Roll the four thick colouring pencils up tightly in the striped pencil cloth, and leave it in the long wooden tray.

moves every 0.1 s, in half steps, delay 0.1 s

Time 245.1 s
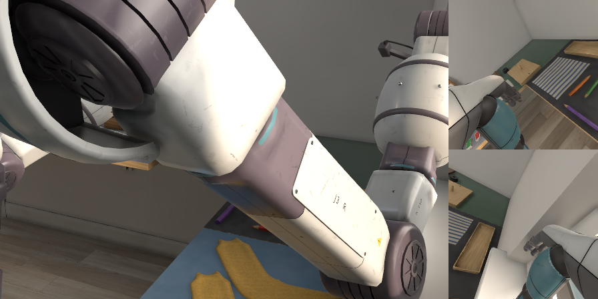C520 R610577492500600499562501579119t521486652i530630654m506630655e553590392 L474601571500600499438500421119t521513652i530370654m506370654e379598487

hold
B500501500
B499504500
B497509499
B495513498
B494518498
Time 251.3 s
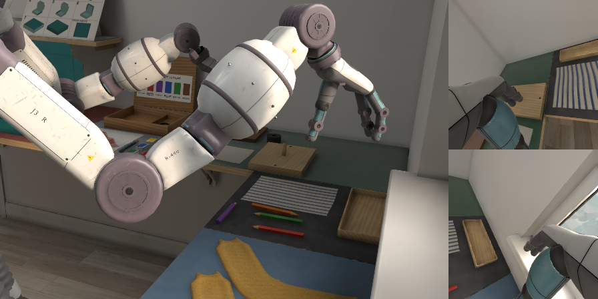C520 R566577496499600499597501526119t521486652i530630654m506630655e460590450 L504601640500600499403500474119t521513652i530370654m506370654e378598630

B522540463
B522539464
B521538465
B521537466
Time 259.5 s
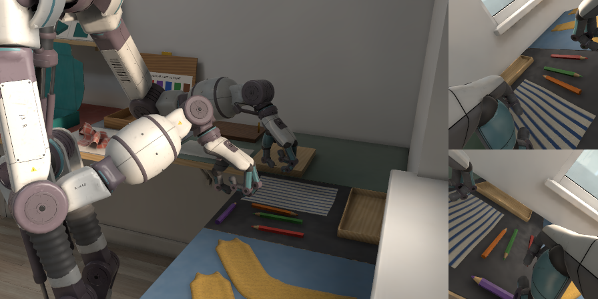C520 R511641551499600500592500460012t524535633i526581635m508554593e400624497 L547641603500600500428500569014t524467634i526418635m508446593e436609680

R473532532 L488540489
R483522520 L492528492
hold
hold
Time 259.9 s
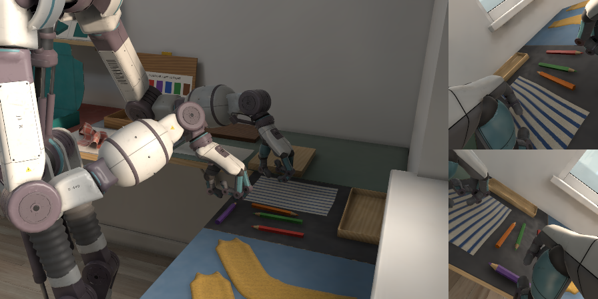C520 R507647557500600500592500460012t524535633i526581635m508554593e395625500 L545648601500600500428500569014t524467634i526418635m508446593e433611678

hold
R502522499 L500520500
R503542497500498500500 L502538499e493508488
R501552496 L500546498e489510487
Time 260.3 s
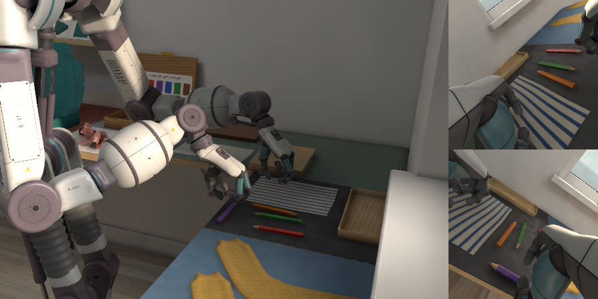C520 R507649557499600500592501460012t524535633i526581635m508554593e394625500 L546651601500600500428500569014t524467634i526418635m508446593e433611678

R503546497 L502538499e492508490
R500540498 L500534500e493506494
R500532500 L500528500e495504495
R500516500 L500514500e497502497
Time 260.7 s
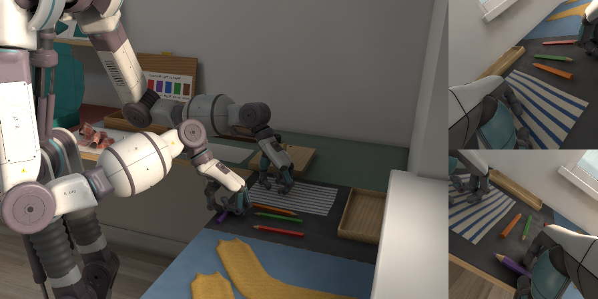C520 R507659556499600500592500461012t524535633i526580634m508554593e392626499 L546658601500600500428500569014t524467633i526418634m508446593e431613676

Le498502500
Ri499501502
Ri499501502 Li499499502
hold
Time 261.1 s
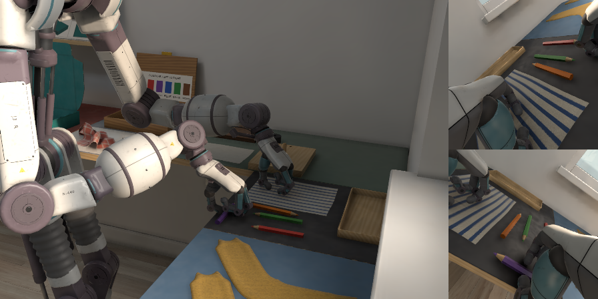C520 R507659556500600500592500461011t524536632i526581634m508554593e391625499 L546658601500600500427500569013t524466633i526418634m508446593e431613676

R500508500 Lt501500500i500500501m500500499
R500506500i499502503 Lt501498500i500502501m500500496
Rt501498501 Li500501501
Ri499502503 Lm500500496
Rt501498501i499502503 Lm500500496
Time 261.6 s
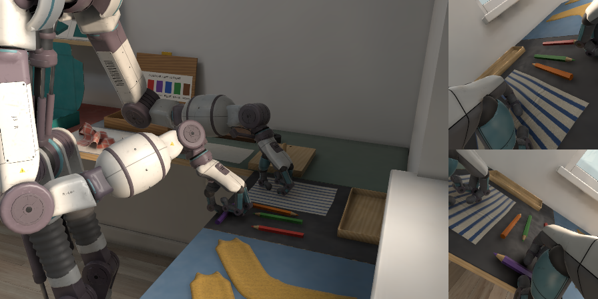C520 R507659556500600500592500461011t524536633i526581634m508554593e391626499 L546659601500600500427501569011t524464632i526420633m508446589e431613676

Lt500500501
Rt500501501i500500502 L500510502t500501501m500500499
Rt499505500i500496501 L493508504m500500501
L488504507m500500503
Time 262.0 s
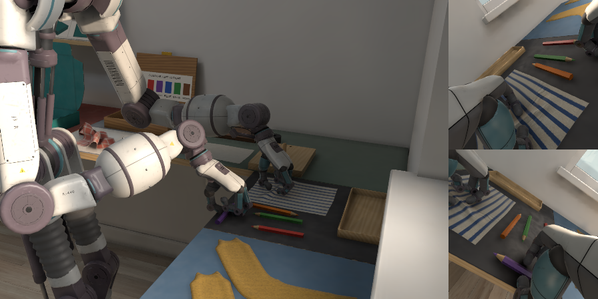C520 R507659556500600500592500461012t525535633i526580635m508554593e391626499 L546659601500600500427501569010t524464632i526420633m508446586e431613676

R500508500i501496501 L488490507i500499502
Ri500496501 L495474505m500500503
Ri500496501 L509460504
Rt500502500i500496501 L525456508500498500500t500502500i500498500m500500504
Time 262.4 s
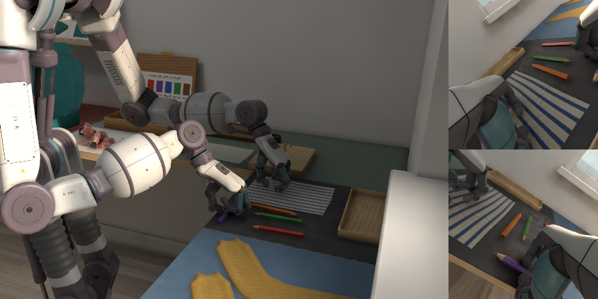C520 R508659556500600500592500461004t524540633i527575634m508554593e391626499 L544655602500600500427500569012t524464633i526419635m508446590e430613678

Rt500503500i500496501 L550458521500494500500
Rt501500500i500499501 L571460530500490502500
Rt501501499i500500499m500500499 L584460536500490502500
Rt501502499i500499499m501500496 L586462536500490500500
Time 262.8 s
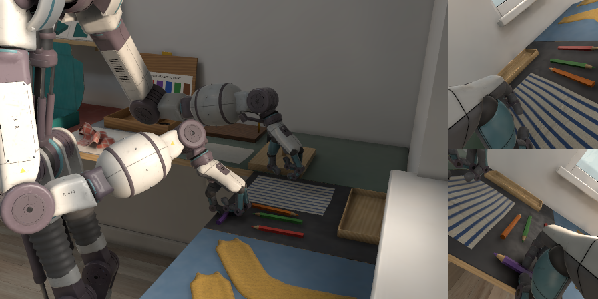C520 R508659556500600500592500461002t524541633i527572635m508554593e391626499 L553647606500600500425500566014t524466633i526417635m508446593e438610678

L586462536502488500500e558480484
Rt500503499i500498500m500500496 L584460536500488500500e558480482
Rm500500496 L584458536500490498500
L583462537502490499500
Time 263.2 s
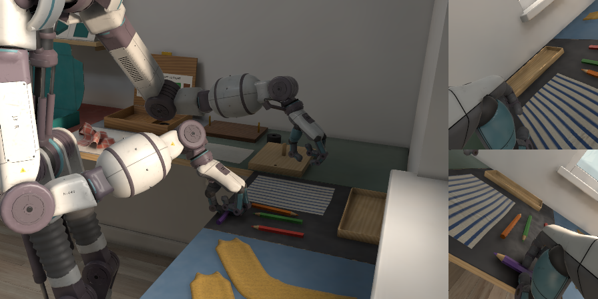C520 R508659556500600500592500461002t524541632i527572634m509554589e391625499 L571638613500600500420500560014t524466633i526417635m508446593e451605675

Rm500500496 L586460536500488498500
L580464533500488500500
Ri500498500m500500496 L550478521
hold
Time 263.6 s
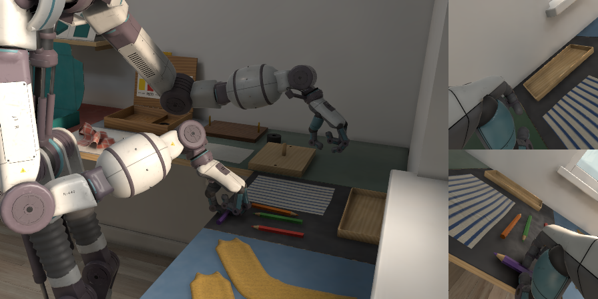C520 R508659556500600500592500461001t524541632i527572634m509554584e391626499 L590629622499600500415500553014t524466633i526417635m508446593e464599672

hold
hold
L500502500500500498500
hold
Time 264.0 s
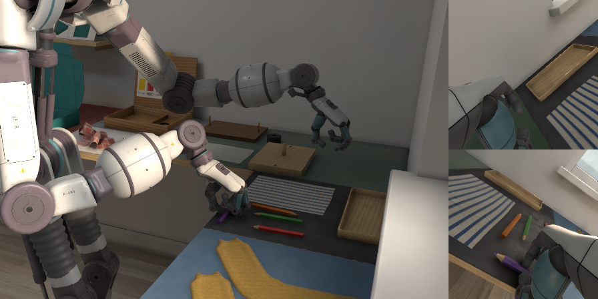C520 R508659556500600500592500461001t524541632i527572634m509554582e391626499 L591629622500600500415500553014t524466633i526417635m508446593e466598672

R498500500
R498492500
R500478500e508498494 L500500500
R500466500t501503500i501497499m500501499
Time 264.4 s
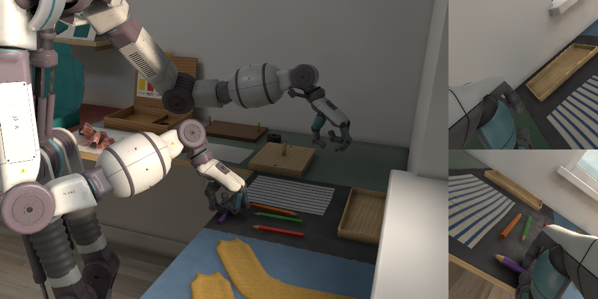C520 R507658556500600500592500461000t524542632i527571634m509554581e391626499 L591629622500600500415500553014t524466633i526417635m508446593e465598672

R502460500
R505460505
R525462517i500497499e540498512
R549476533e578488501
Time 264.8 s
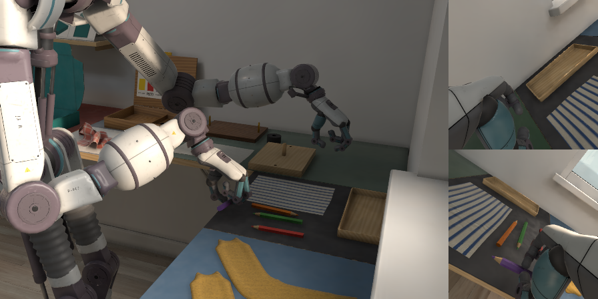C520 R508649557500600500592500461000t524543633i528571635m509555581e394625499 L591629622500600500415500553014t524466633i526417635m508446593e465598672

R573490545t500503499e596486512
R584498550e590488535
R586502553500498500500
R585498554
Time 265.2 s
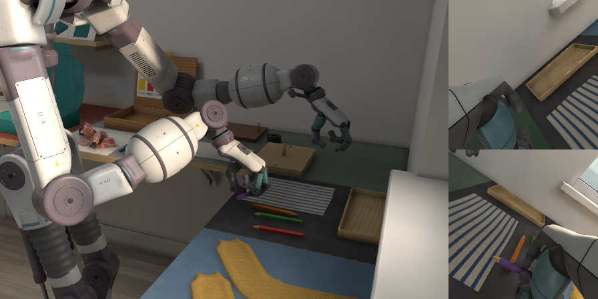C520 R524647566499600500592501461000t524543633i527571635m509555581e412623504 L591630622500600500415500553014t524466633i526417635m508446593e465598672

R585498554
R586500553
R586500553e571472553
R586500553e575466546
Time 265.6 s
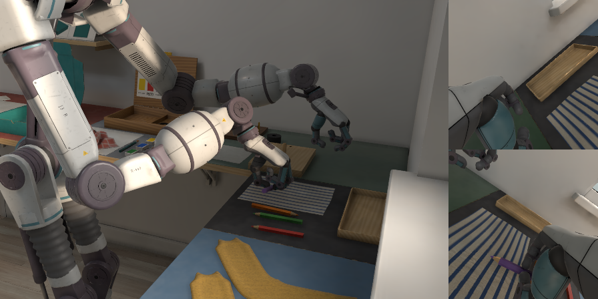C520 R542647578499600499592501461000t524543633i527571635m509555581e427619516 L591629622500600500415500553014t524466633i526417635m508446593e465598672

R586502553e589454522
R582506552e603440499
R568510542e594440487
R545522526e564454485
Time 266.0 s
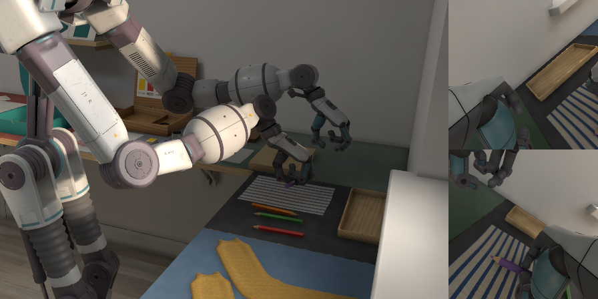C520 R559647589500600499592500461000t524543633i527571635m509555581e447609522 L591629622500600500415500553014t524466633i526417635m508446593e465598672

R519538513e535474482
R507544504e515488483
R500540500
R500530498
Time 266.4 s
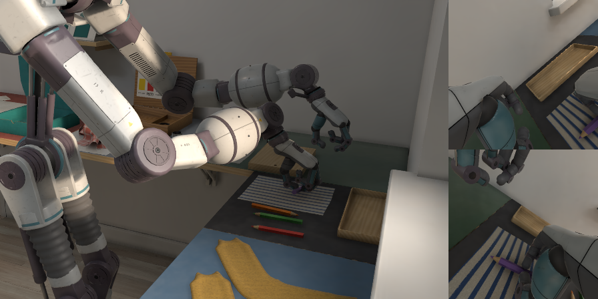C520 R564655591500600499592500461000t524543633i527571635m509555581e457602520 L591629622500600500415500553014t524466633i526417635m508446593e465598672

R498520500
hold
hold
R500506500
hold
